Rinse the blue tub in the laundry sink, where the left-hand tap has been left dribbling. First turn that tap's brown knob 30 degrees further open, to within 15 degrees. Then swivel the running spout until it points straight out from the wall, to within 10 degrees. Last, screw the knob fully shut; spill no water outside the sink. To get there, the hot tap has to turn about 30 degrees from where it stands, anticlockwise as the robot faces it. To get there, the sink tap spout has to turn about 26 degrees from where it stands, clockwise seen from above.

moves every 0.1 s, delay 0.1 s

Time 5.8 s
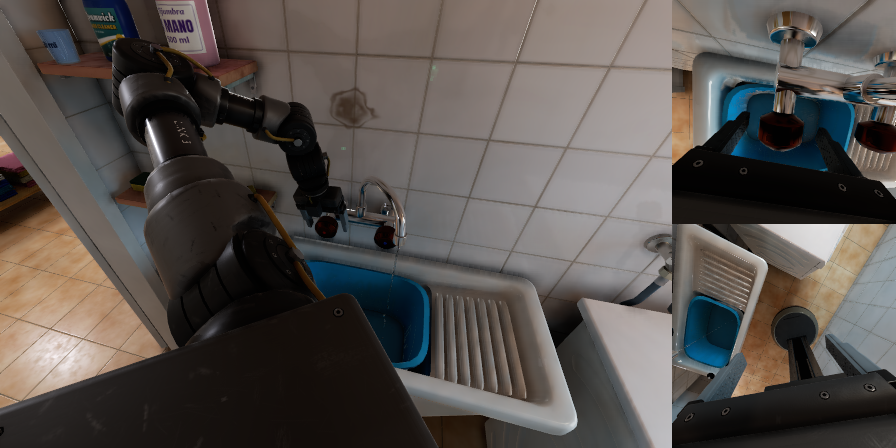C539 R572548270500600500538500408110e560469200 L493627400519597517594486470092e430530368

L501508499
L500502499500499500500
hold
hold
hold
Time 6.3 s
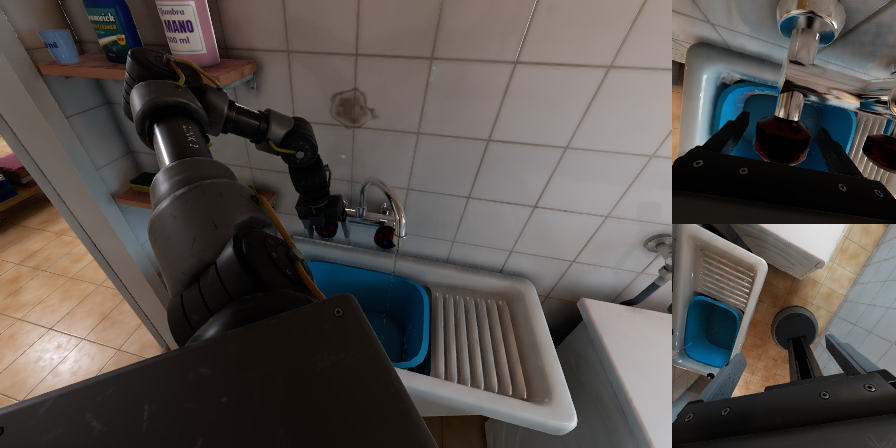C539 R572548270500600500538500408110e560469201 L494631401519596518596486475092e431531370

hold
hold
L499500500500500500484
L499501499500500500460
L499501499500500500460
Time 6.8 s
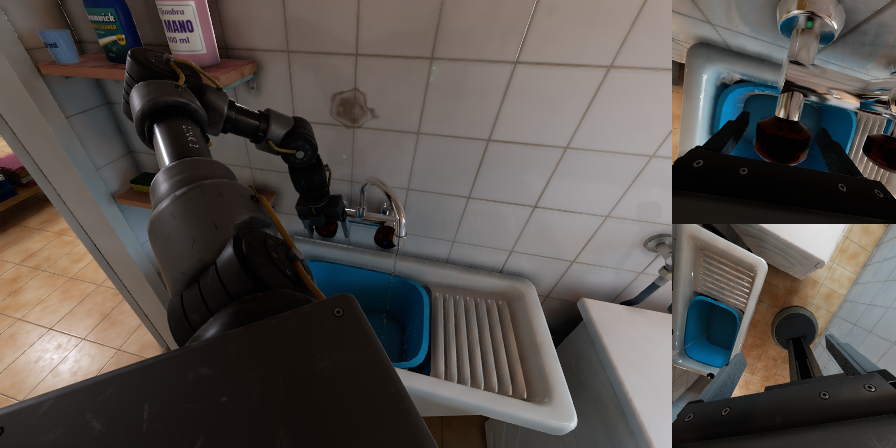C539 R572548270500600500538500408110e559469201 L493631401519596518596486474092e431531369

L500500500500500500460
L500499500500500500460
L500499500500500500460
L500499499500500500490
L501499499500500499490
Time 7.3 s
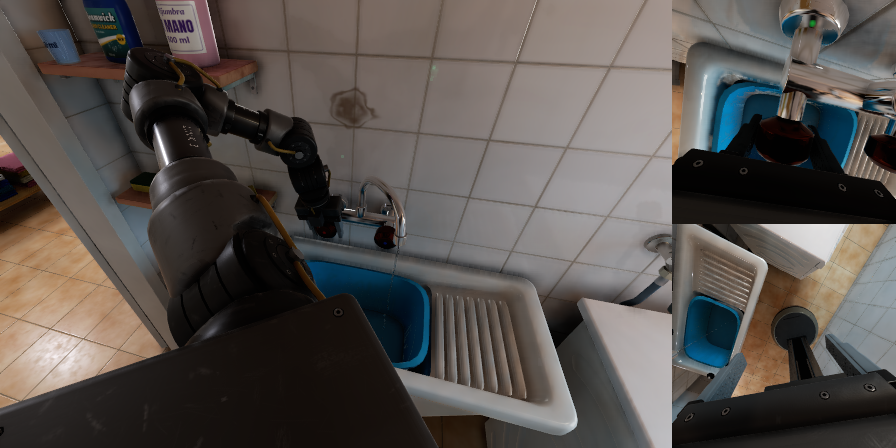C539 R572548270500600500538500408110e560469201 L493631401519596518596486474061e431531369

L502499499498500493490
L504499498497500487500
L505498498495500482500
L505498498495500480500
L505497498495500480500
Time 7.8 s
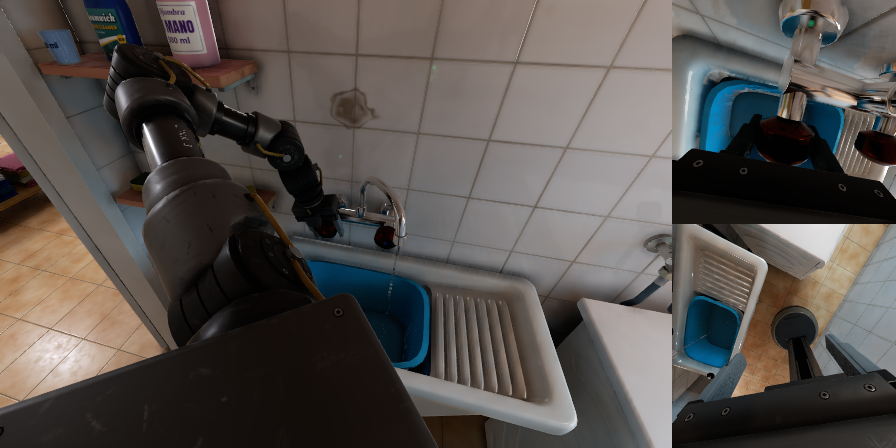C539 R572548270500600500538500408110e560469201 L495630400540591513590464476061e425529365

L505497498494500480500
L505497498494500480500
L504497498495500483500
L502498499497500490500
hold
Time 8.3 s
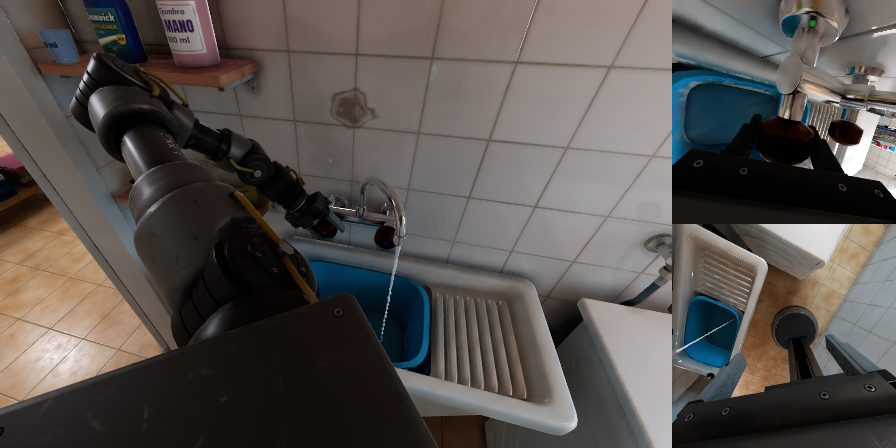C539 R572548270500600500538500408110e560469200 L497629400564577506576438479061e419533361

L501499499
L501499499500500499500
hold
hold
hold
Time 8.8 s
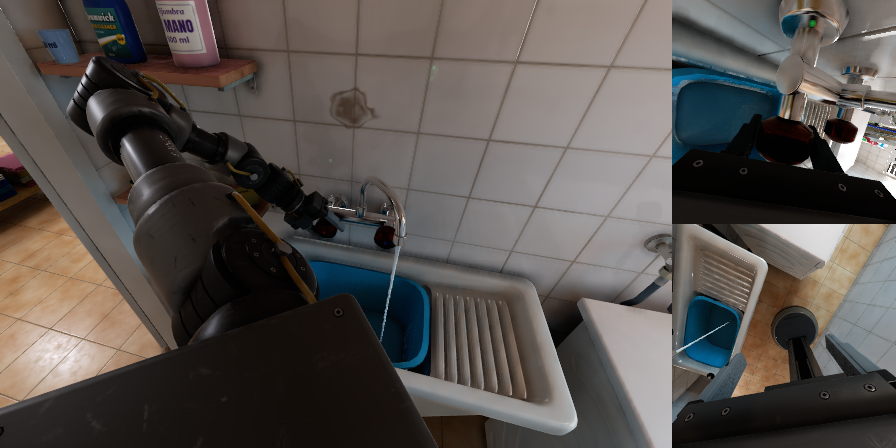C539 R572548270500600500538500408110e560469200 L496629400565576506575437480061e419533361

hold
hold
L501499499500500499531
hold
hold
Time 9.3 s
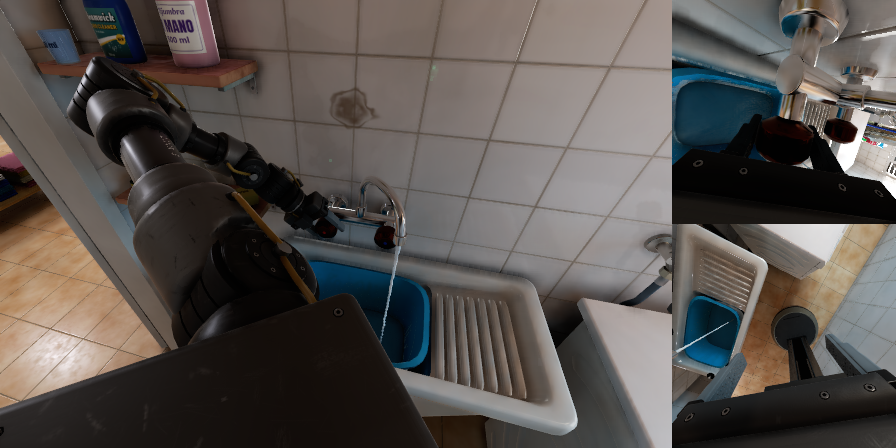C539 R572548270500600500538500408110e560469201 L497629400565575506575437480075e418533361

hold
hold
L498497494499499499500
L497491484498498496500e488496488
L496482473497497493500e480494479
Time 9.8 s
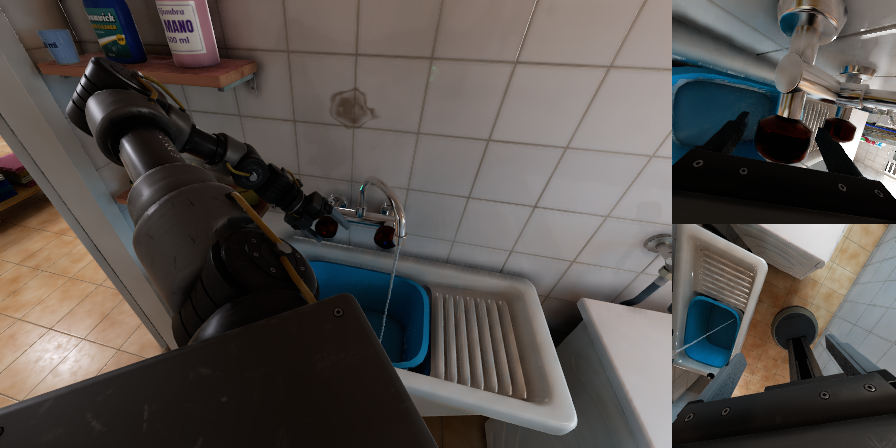C539 R572548270500600500538500408110e559469200 L496628398566574506574435481092e416532359

L496471465496497490500
L498463464496497487500
L501458467496497486500
L506455473497497485500
L511454478497497485470
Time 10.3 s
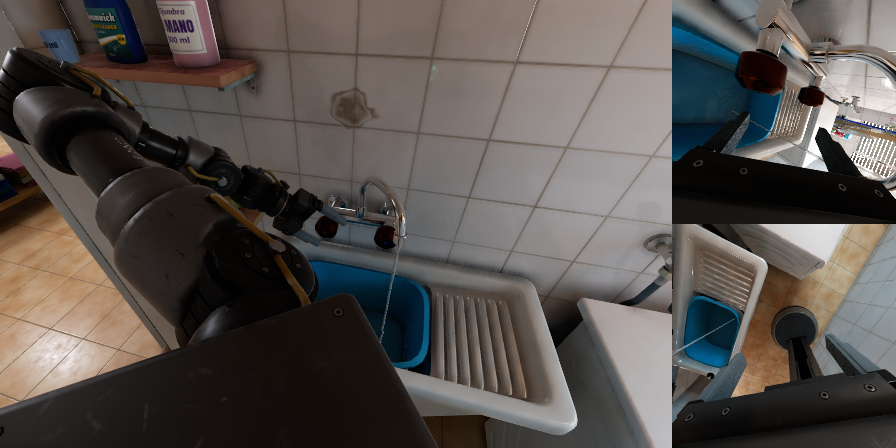C539 R572548270500600500538500408110e560469201 L496608380582557507558419490092e403527342

L516453482497497484500
L520453485498498484500
L526456488499498484500
L532460490499498484500
L539467492498498485500
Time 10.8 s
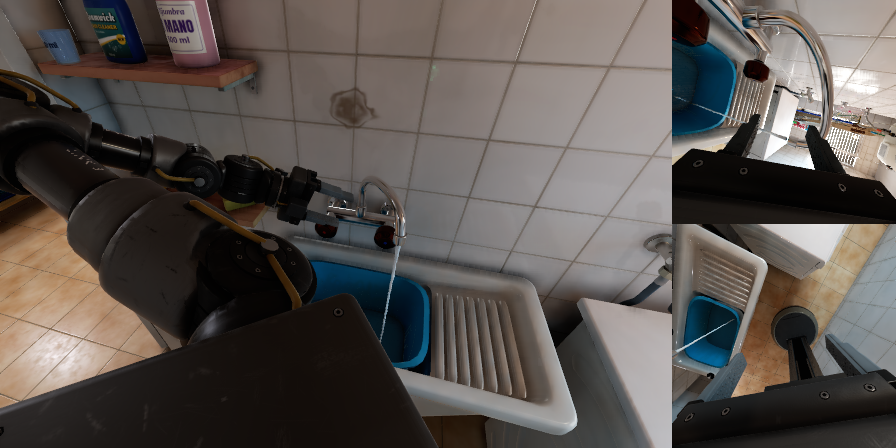C539 R572548270500600500538500408110e560469201 L508585373594532509533406495062e397530334

L545474493497498486500
L544484495498498488500
L540493497498499491500
L531498497498500494500e517523528
L522501497499500496500e512517520
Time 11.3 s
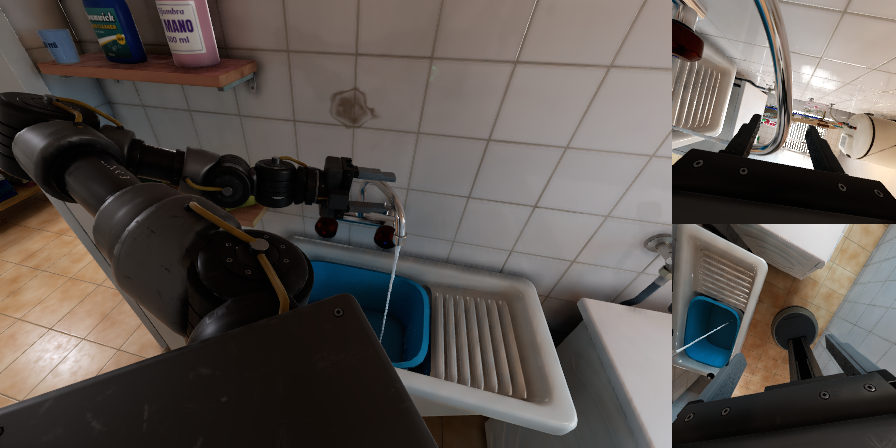C539 R572548270500600500538500408110e559469200 L528577370598515511515401500062e404542349

L512501498
hold
hold
hold
hold
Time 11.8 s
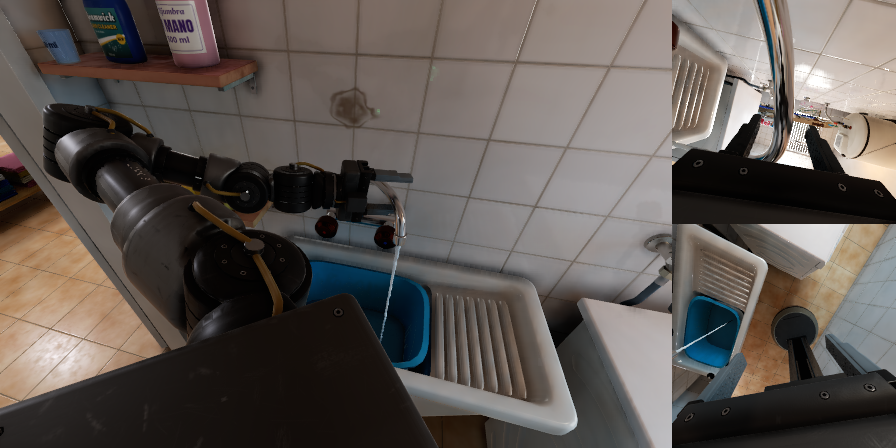C539 R572548270500600500538500408110e559469201 L533577370599512511512401500062e407544352

hold
hold
L500500500
hold
hold
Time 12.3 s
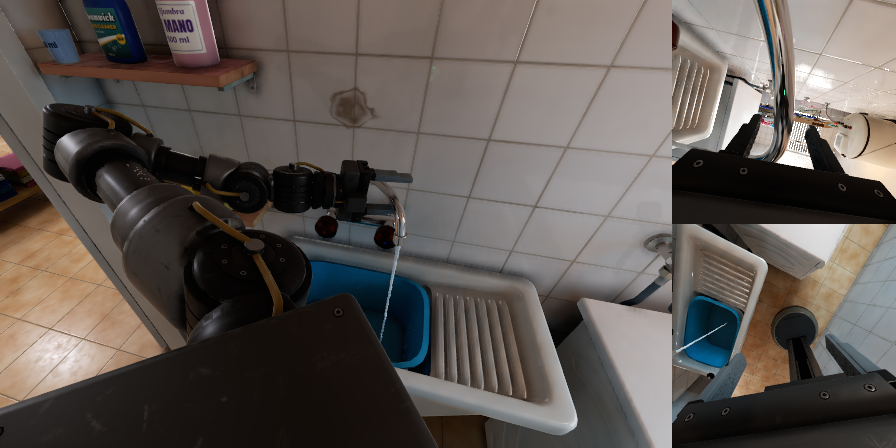C539 R572548270500600500538500408110e559469201 L532577370599512511512401500062e407544352

L500500500500500500460
L500500500500500500460
L500500500500500500460
L500500499500500500460
L500500499500500500468
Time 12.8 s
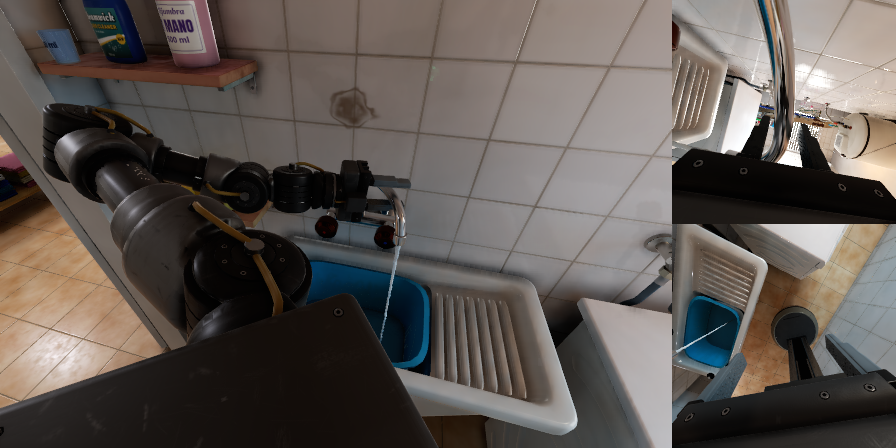C539 R572548270500600500538500408110e559469201 L532578370599512511513401500023e407544352

hold
L496499498499503500500
L488499495499509500500
L479499493499514500500
L473499492499517500500
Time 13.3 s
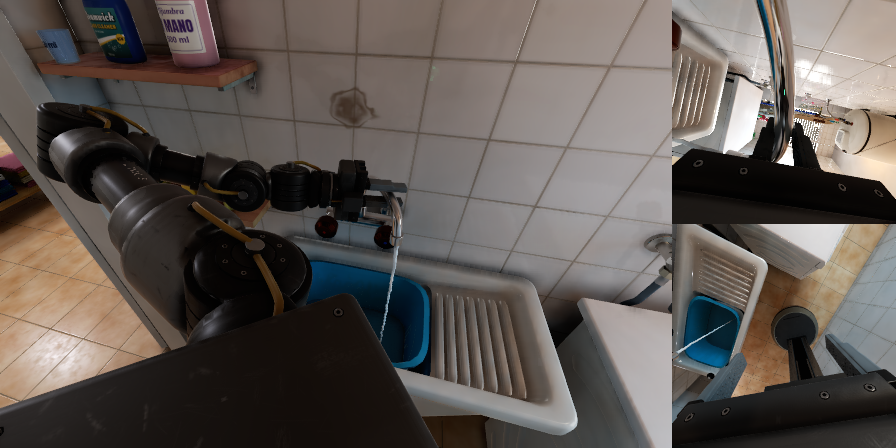C539 R572548270500600500538500408110e559469200 L529577368599512502513401498023e404542348

L471499494499518500500
L470499496498519500500
L473499498498517500500
L476499500498515500500
L483499500498510500500
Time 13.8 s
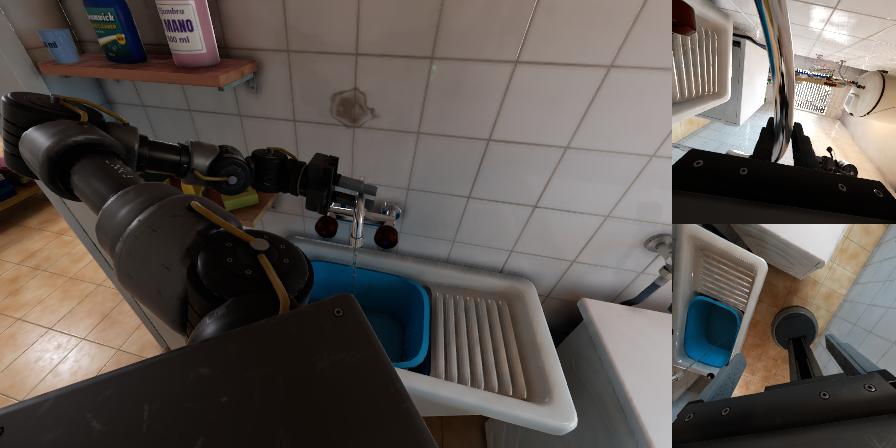C539 R572548270500600500538500408110e559469200 L514577366594513469512401494022e403539346

L492499500
hold
hold
hold
hold
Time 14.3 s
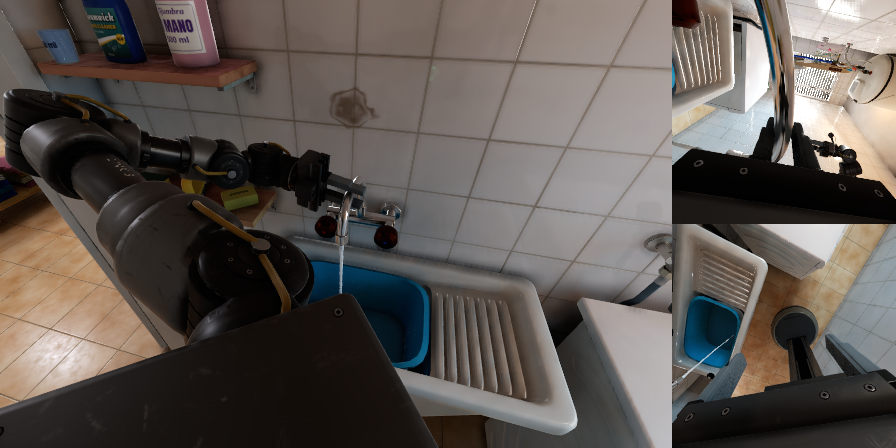C539 R572548270500600500538500408110e559469201 L511578366592513463511401493022e403538346

hold
hold
hold
hold
hold
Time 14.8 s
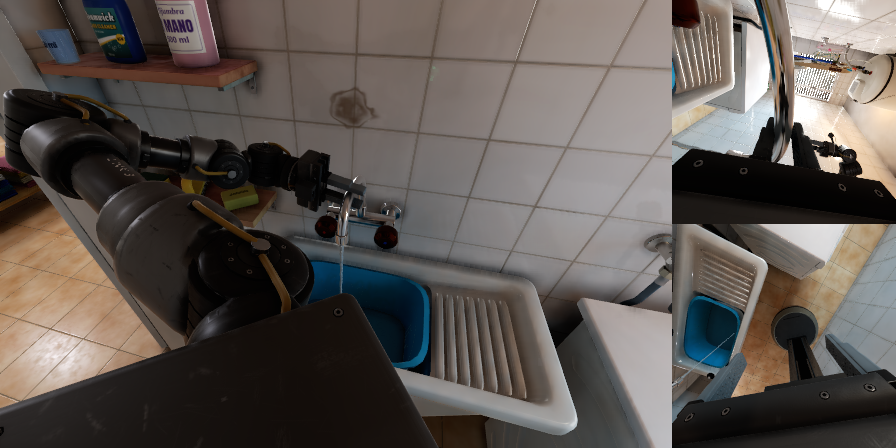C539 R572548270500600500538500408110e559469201 L511578366592513463511401493022e403538346

L499499500498500500540
hold
hold
hold
hold
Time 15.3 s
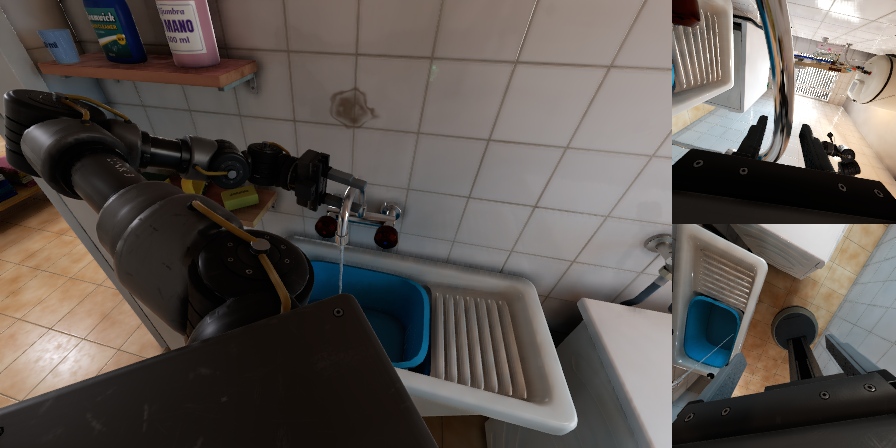C539 R572548270500600500538500408110e560469201 L511577366592513463511401495063e403539346

hold
L497500501500499500500
L487498507501496500500
L476499515502492500500
L464505521503487501500
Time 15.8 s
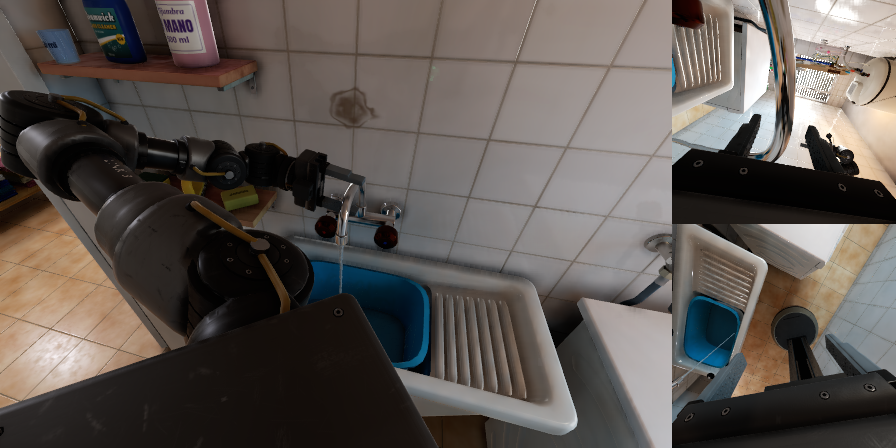C539 R572548270500600500538500408110e559469200 L507577368593513467512401494062e400538342

L458515523504484502530
L460527520504482503500
L467539518504482504500
L477547516504483504500
L486552517504484505500
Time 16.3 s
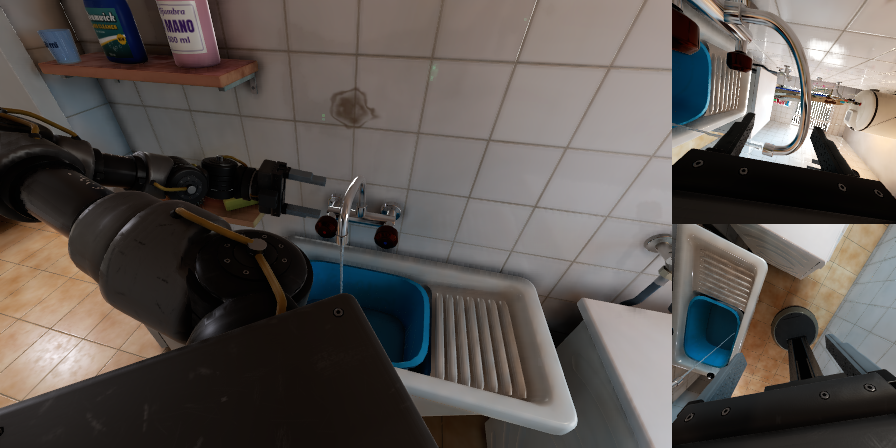C539 R572548270500600500538500408110e560469201 L488593380598519500519402492093e393541330

L495554518503484505500
L503553521503484505500
L513549525504484505500
L520542529505486505500
L523531531504488504500
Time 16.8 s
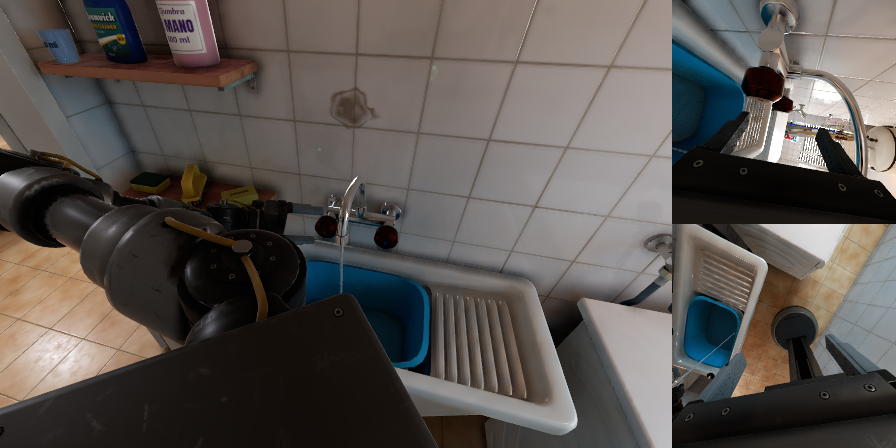C539 R572548270500600500538500408110e560469201 L491620392592526528529405492092e395558336

L522519528503491503500
L517510521503493502500
L511504514502496501500
L505501506
hold
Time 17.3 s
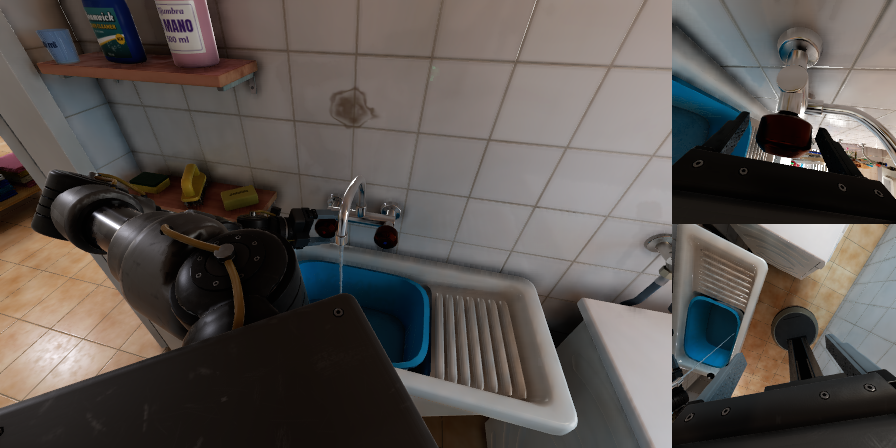C539 R572548270500600500538500408110e559469201 L498626402588527539532406491092e400566343

hold
hold
hold
hold
hold
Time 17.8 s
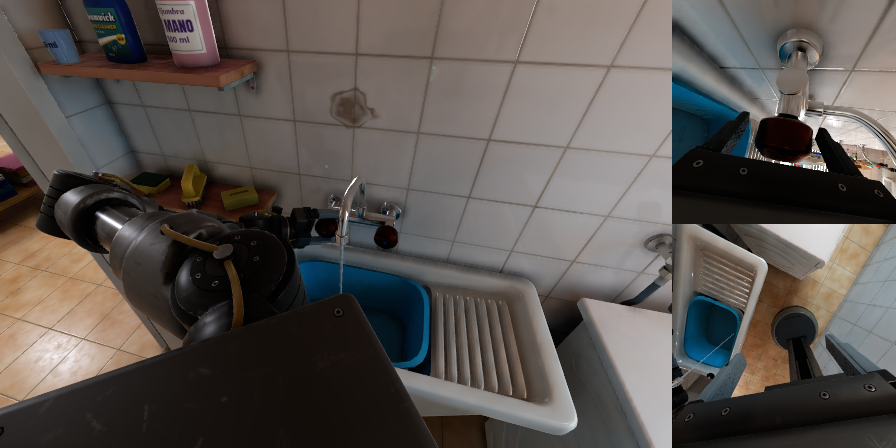C539 R572548270500600500538500408110e559469201 L498626402588527539533406491092e400566343

L500499500500499500460
L500499500500499500460
L500500500500500500460
L500500500500501500460
L501500499500500500460
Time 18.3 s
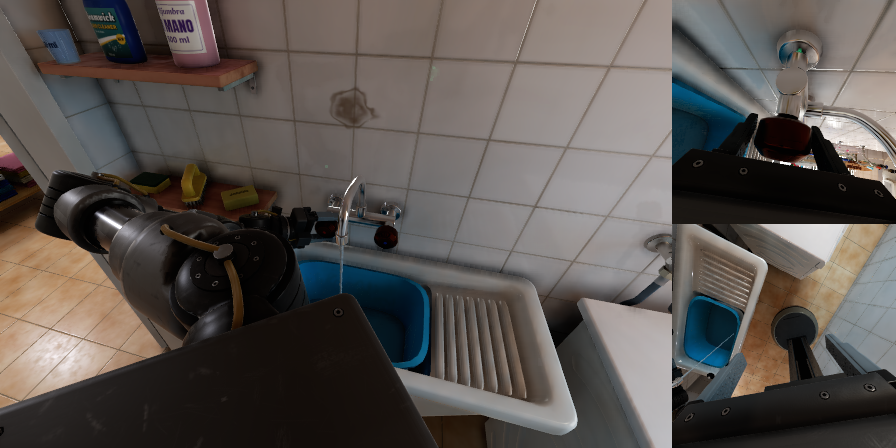C539 R572548270500600500538500408110e559469201 L498626402588527539533406491061e400566343

L501499500500500500490
L501499499500500501490
L500500499502500505490
L500502500503500511500
L499503500505500517500
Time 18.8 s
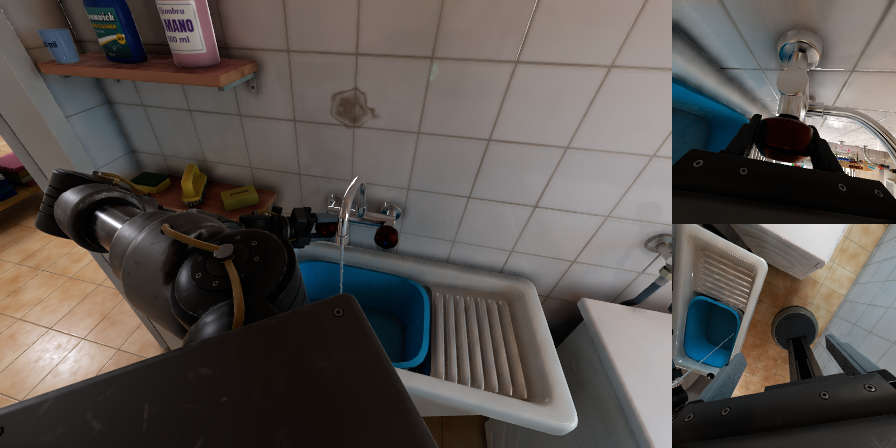C539 R572548270500600500538500408110e560469200 L498626402587530540536407490061e401563343

L499503500506500520500
L498503500506500520500
L498503500505501520500
L498503500505501521500
L497503500506500521500
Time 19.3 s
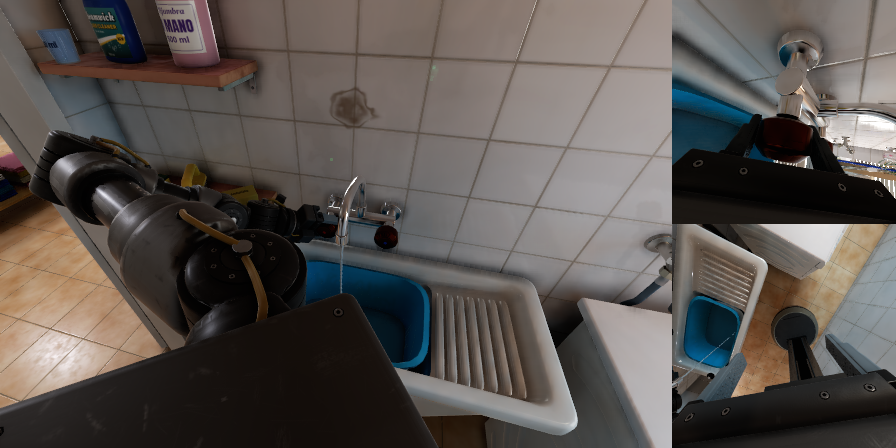C539 R572548270500600500538500408110e559469201 L497628403573554543565426483061e404549349

L497502500506500520500
L497502500506500520500
L497502500506500521500
L497502500506501520500
L497501500505501517500
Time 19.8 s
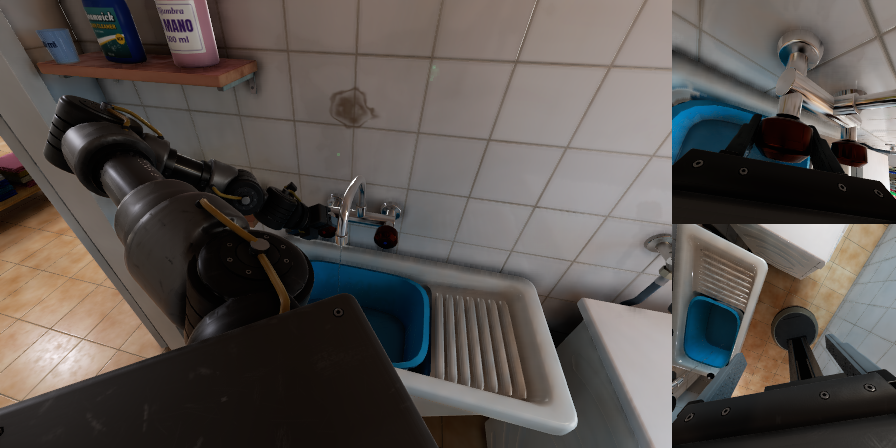C539 R572548270500600500538500408110e559469200 L495629403547573550588459477061e411541356

L498501500504501514500
L498500500503501511500
L498500500503501508500
hold
hold
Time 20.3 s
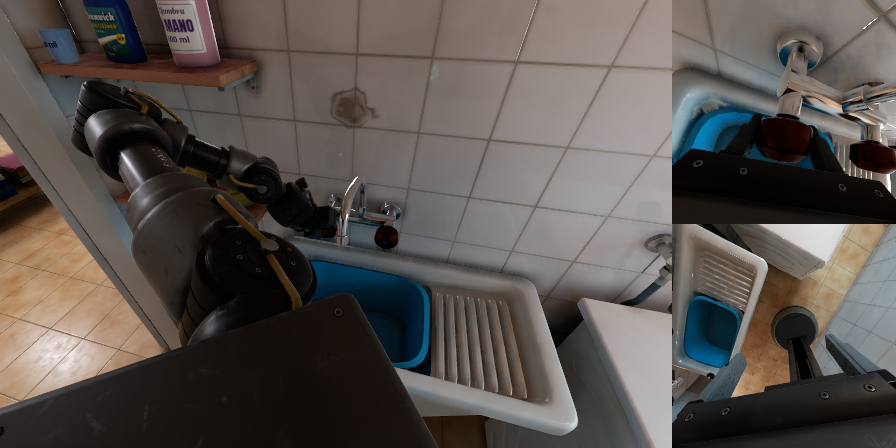C539 R572548270500600500538500408110e560469201 L495629403537576553593472475062e416540360

L499500500501500504500
hold
hold
L499500500501500503531
hold
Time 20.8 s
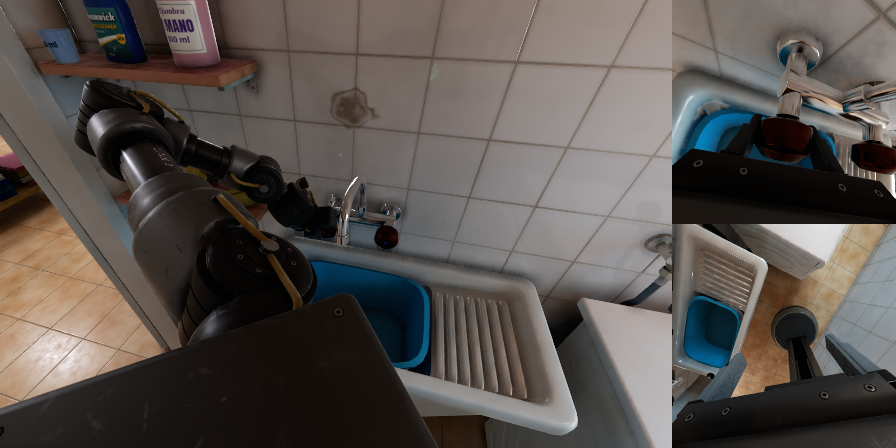C539 R572548270500600500538500408110e560469200 L494629403537576553593473475061e416540360

hold
hold
hold
hold
L499499499
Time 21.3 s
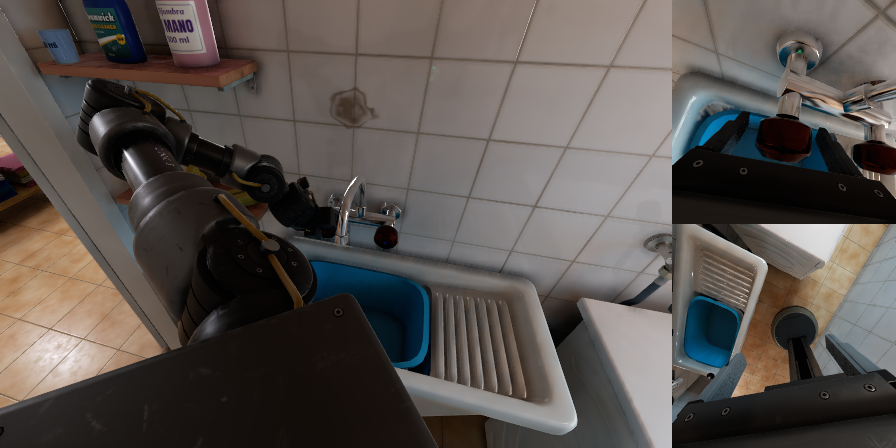C539 R572548270500600500538500408110e559469201 L494629403535577554593475475092e416539361

L496492496
L491483493501500499500
L487473490502501498500e480489477
L485467488502501497500
L485464487502501497500
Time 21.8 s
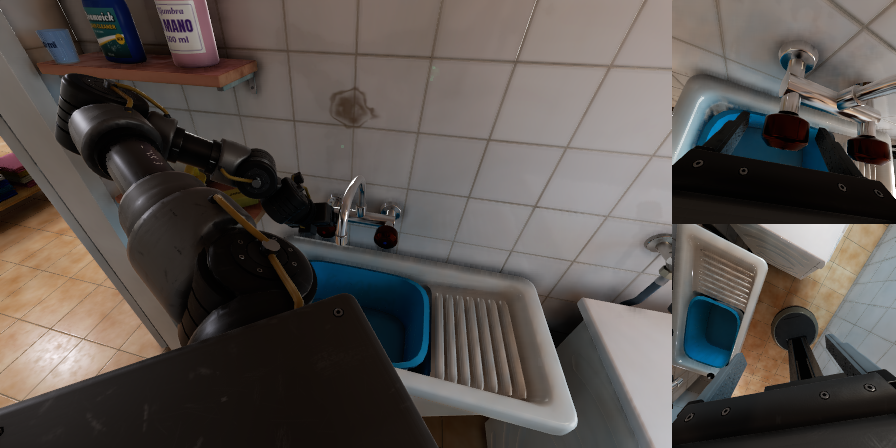C539 R572548270500600500538500408110e559469200 L490621400537575555593474474092e409534352

L488465487502501497500
L490470489502501498500
L493478492
L496489496501500499500
hold
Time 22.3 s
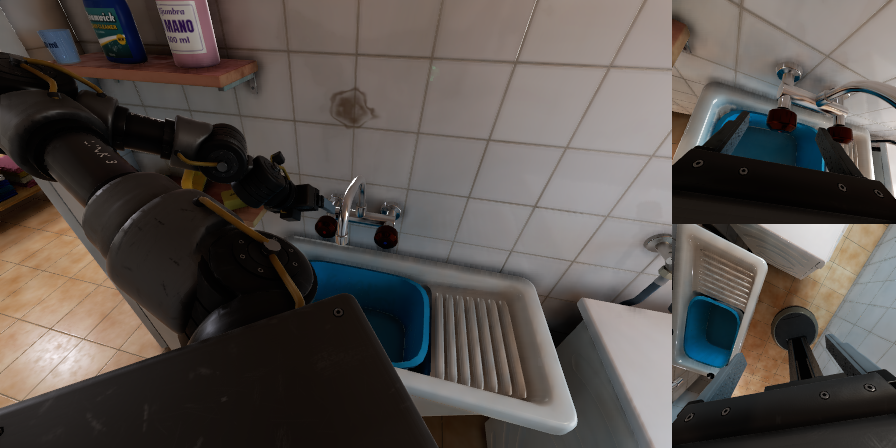C539 R572548270500600500538500408110e559469201 L484605395540572557592471472092e402526340

hold
L501500500
hold
hold
hold
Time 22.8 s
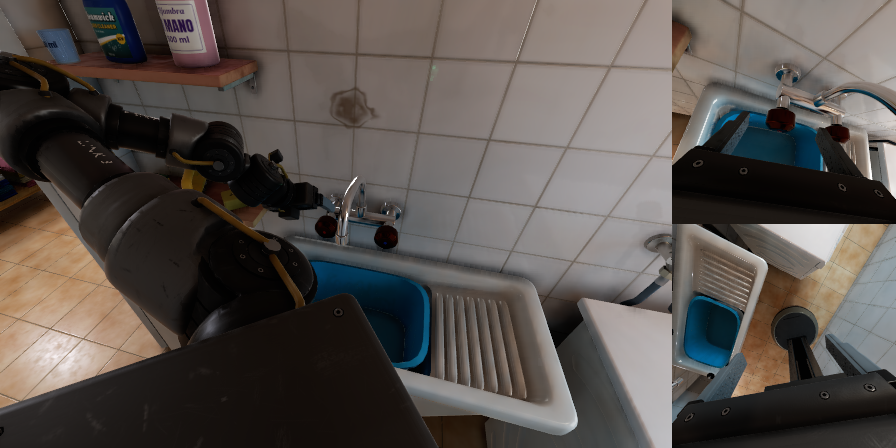C539 R572548270500600500538500408110e559469201 L484605395540572557591471472092e402526340

hold
hold
hold
hold
hold
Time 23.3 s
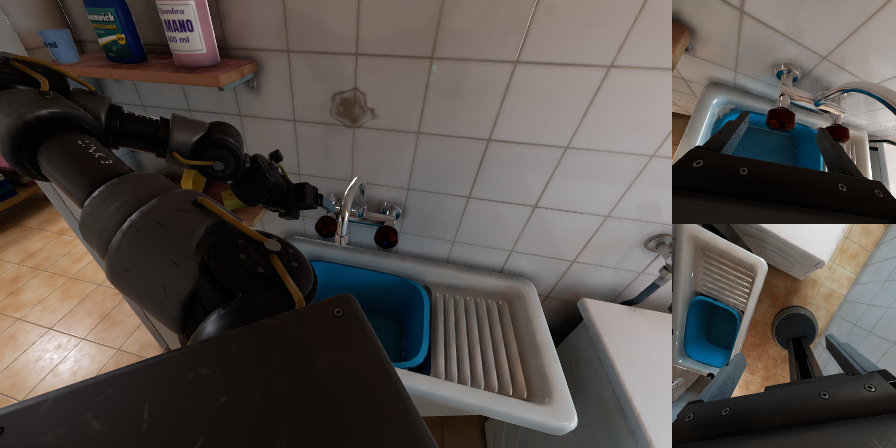C539 R572548270500600500538500408110e559469201 L484605395540572557591471472092e402526340

hold
hold
hold
hold
hold
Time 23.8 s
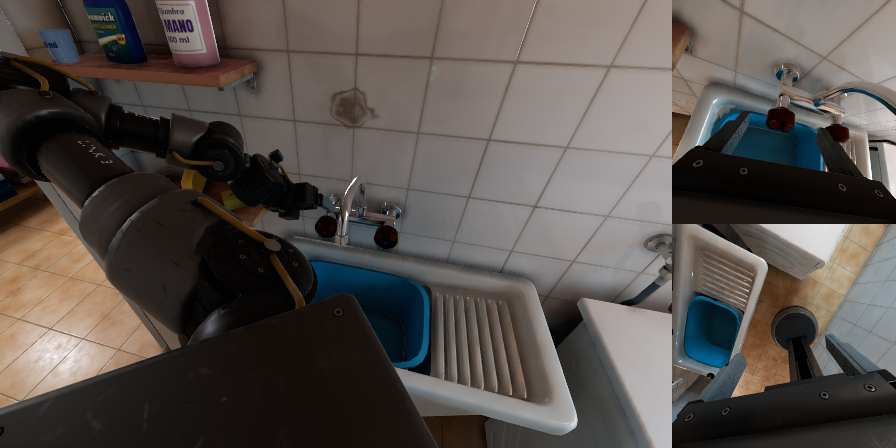C539 R572548270500600500538500408110e559469201 L484605395540572557591471472092e402526340

hold
hold
hold
hold
hold
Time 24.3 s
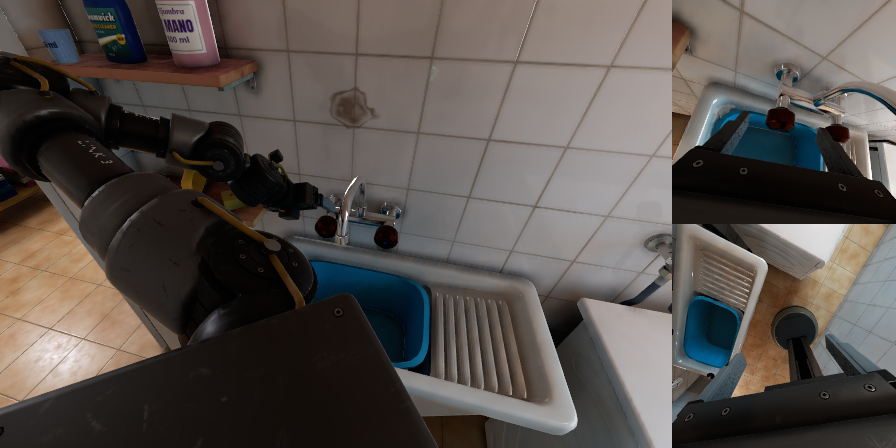C539 R572548270500600500538500408110e559469201 L484605395540572557591471472092e402526340

done
